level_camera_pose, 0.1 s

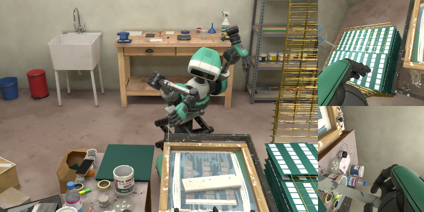R 35 877 1559, -80 59 -4, 0 -8 -100, 11, tips 18 28 107, 18 63 108, 6 45 63, -10 43 56, -22 42 51. L 471 698 1959, -11 99 12, -66 -16 73, 96, tips 15 12 123, 21 -106 124, 4 -106 125, -13 -107 122, -28 -104 102. Camera 1178, -1 44 90, 100 2 0
R509719640420559496500492400011t500500500i500500500m500500500r500500500l500500500 L618675740489599512434484573096t500500500i500500500m500500500r500500500l500500500

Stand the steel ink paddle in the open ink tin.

R497718633415553494501491400000t500512494i503485493
